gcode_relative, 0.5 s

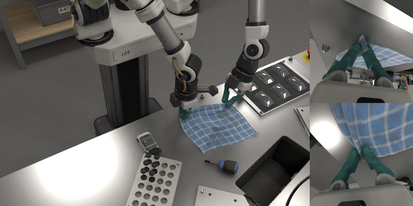R 421 -38 15, 1 0 -100, 99 -12 1, 2. L 447 118 18, 7 -42 -91, 99 15 1, 2. Camera 944 -434 788, -58 33 -74, 49 87 0

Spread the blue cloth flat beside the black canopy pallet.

T1 G91 G1 X-3.7 Y-1.7 Z-2.1 A0.1 B0.4 C-0.5 S36.4
T2 G91 G1 X-3.8 Y1.0 Z-2.1 A-0.1 B0.1 C0.0 S36.1
